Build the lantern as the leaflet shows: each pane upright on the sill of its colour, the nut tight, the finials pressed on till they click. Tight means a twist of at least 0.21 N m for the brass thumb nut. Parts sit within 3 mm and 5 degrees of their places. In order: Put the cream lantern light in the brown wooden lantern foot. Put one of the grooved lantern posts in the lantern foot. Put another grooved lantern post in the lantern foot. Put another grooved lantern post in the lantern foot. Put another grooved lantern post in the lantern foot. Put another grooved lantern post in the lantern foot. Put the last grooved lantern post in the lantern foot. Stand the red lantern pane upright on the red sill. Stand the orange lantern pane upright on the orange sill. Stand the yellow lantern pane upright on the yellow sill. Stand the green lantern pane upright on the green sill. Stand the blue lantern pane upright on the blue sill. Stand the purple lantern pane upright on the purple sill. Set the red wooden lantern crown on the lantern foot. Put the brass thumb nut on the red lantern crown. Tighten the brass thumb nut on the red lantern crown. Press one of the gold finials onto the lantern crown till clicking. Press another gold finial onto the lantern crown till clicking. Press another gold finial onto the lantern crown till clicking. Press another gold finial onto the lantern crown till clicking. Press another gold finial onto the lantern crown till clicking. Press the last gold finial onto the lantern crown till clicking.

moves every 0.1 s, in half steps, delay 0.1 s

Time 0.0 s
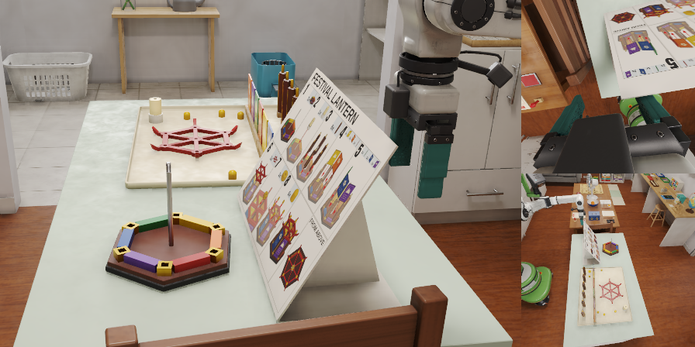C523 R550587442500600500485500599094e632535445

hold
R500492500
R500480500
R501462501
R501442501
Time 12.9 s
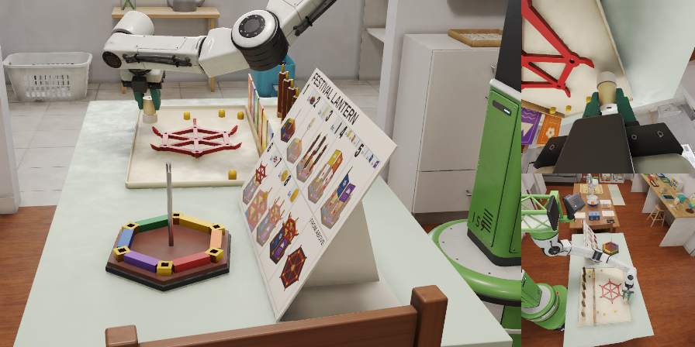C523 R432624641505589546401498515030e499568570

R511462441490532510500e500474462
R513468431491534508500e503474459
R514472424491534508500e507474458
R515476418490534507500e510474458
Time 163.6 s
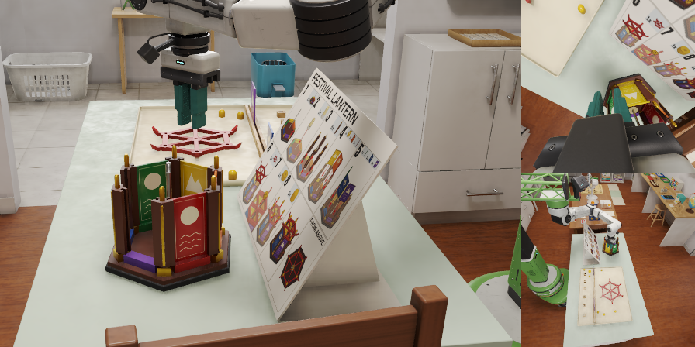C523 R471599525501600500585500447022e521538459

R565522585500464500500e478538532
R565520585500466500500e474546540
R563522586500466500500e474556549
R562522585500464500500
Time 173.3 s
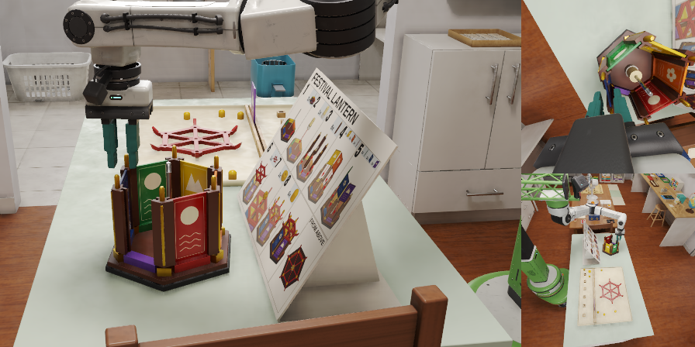C523 R447600490499600500600501502022e523535457

R529472596501498499500e481496509
R530486603501498499500e475504515
R533498606
R531504605500498500500
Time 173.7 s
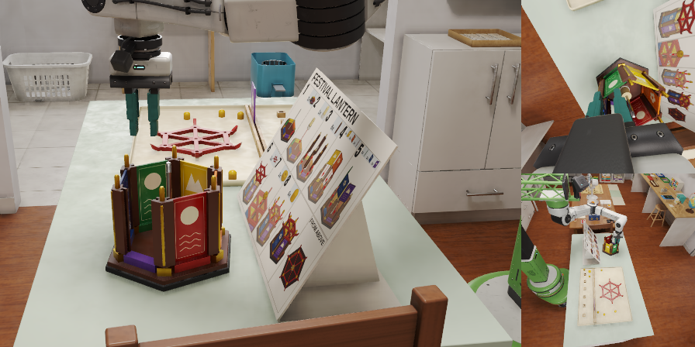C523 R452596509500600500600500503022e520535459

R531508605
R531510605500498500500
R531510605e454516542
R531510605501498499500e451516548
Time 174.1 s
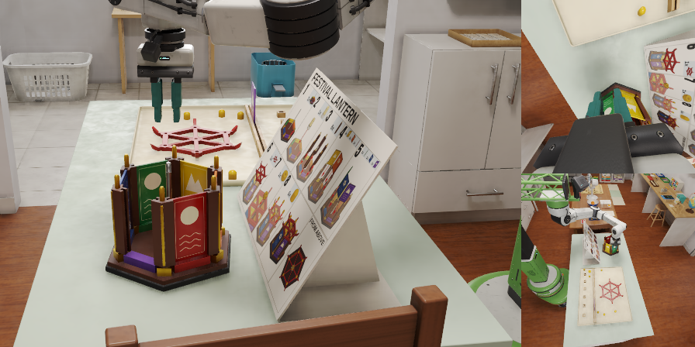C523 R459598531499600500600501505022e512539465

R531512605501498499500e451520553
R533512603e451522562
R533510603500498500500e451518565
R531508605e452520572
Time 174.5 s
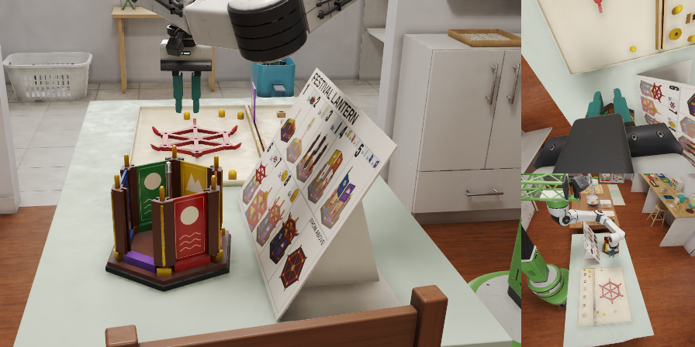C523 R466600553500600500600500506022e502543476

R531510605e455522577
R531510605500498500500e456520582
R531510605
R531510605
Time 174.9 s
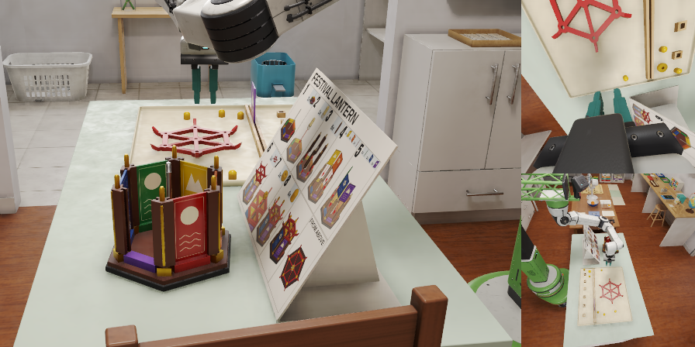C523 R473603576500600499600500508022e491547493

R531510605
R530510603501498501500
R533510603
R533510603501498499500e482506598
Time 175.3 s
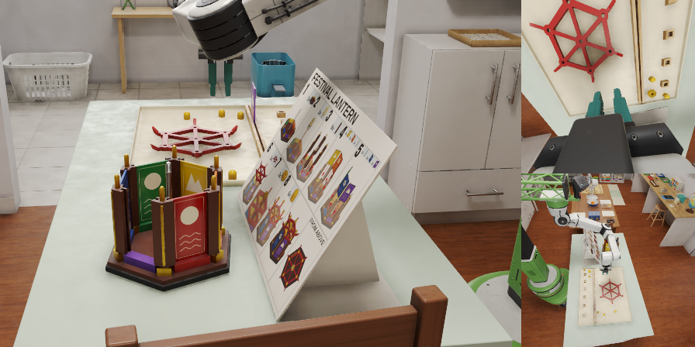C523 R480605598500600499600500508022e485551513

R531510605501498499500e488502601
R530510603e495502600
R533510603501498501500e502502602
R531510605e506500604
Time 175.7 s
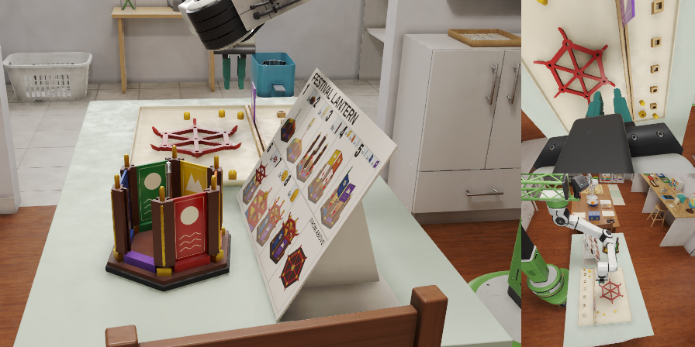C523 R486607620501600499600500510022e482552535

R531508605e511496604
R531510602e517494601
R528508592500498500500e521492590
R524508582e522492577
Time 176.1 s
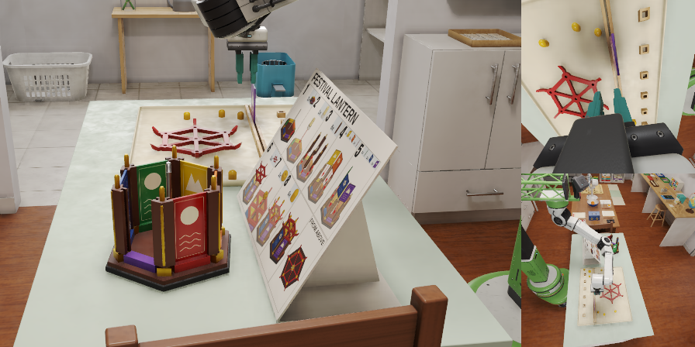C523 R493610642500600499599500510022e484551558

R517504566e522492562
R514504550e517492545
R509502527
R502500509
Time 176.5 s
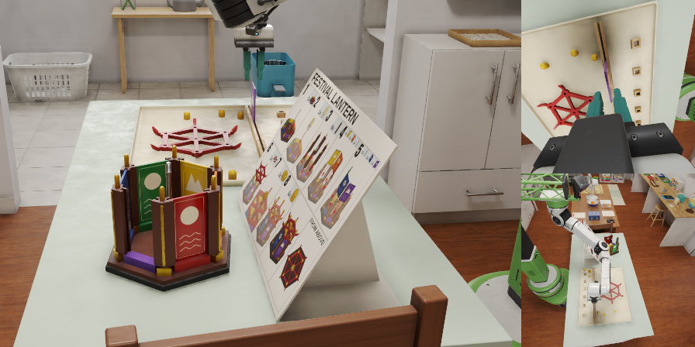C523 R497611655500600499599500511022e489550573

hold
hold
R500508500501498501500
R499520501
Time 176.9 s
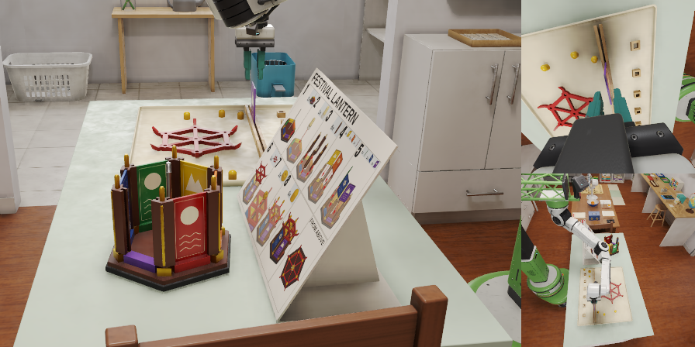C523 R497611656500600500599500512022e490550574

R499532501503500500500
R500540500
R500536500
R501524501
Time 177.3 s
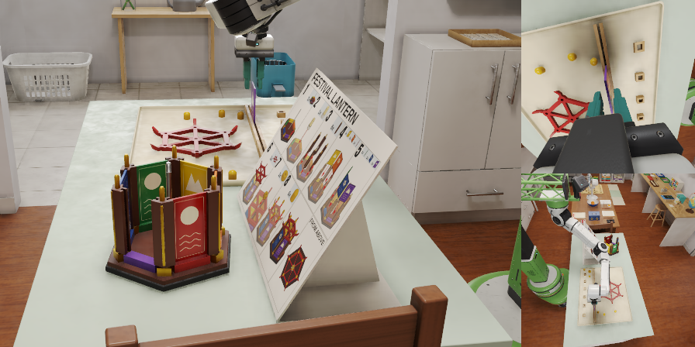C523 R497618656500600501599500512022e491553573

R500512500
hold
hold
R500500500500500500478
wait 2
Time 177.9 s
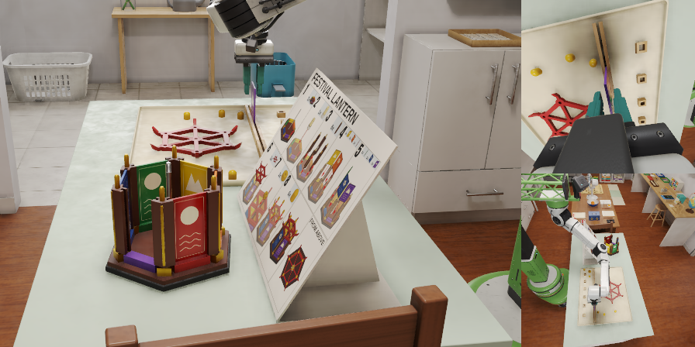C523 R497621656500600501599500512022e492554573

hold
hold
hold
hold
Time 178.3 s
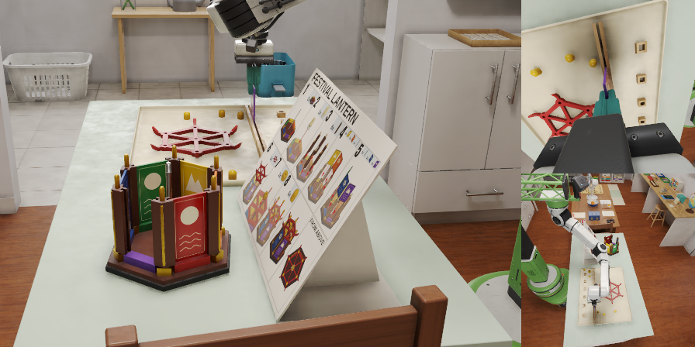C523 R497621656500600501599500512003e492554573

hold
R500482500
R500466497
R496454481500496500500
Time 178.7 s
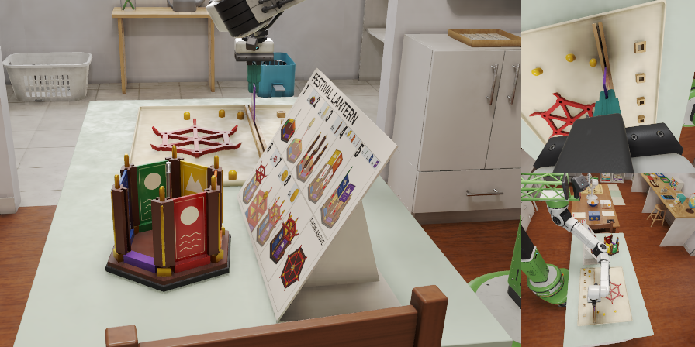C523 R497618656500600501599500512003e492554573

R492452461499492501500
R486454434500488500500e470490438
R481462411499486499500e468496415
R477468399499486499500e474504404
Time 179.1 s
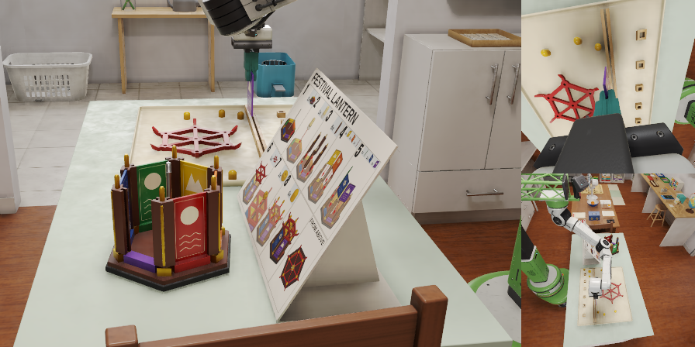C523 R494609645499600501598500518003e487551565

R479472397499486499500e483506402
R480474396499486499500e488504399
R479474394499486499500
R477476396499486499500
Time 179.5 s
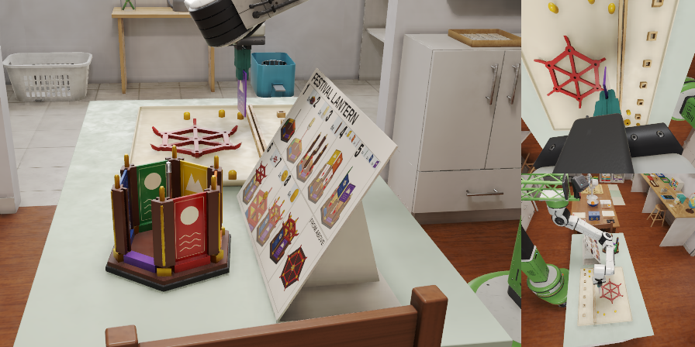C523 R489602621500600501595500530003e482553538

R477476396497486500500e497482399
R477474396497486500500e496464398
R477474396499486499500e505470397
R477476396499486499500e515478396
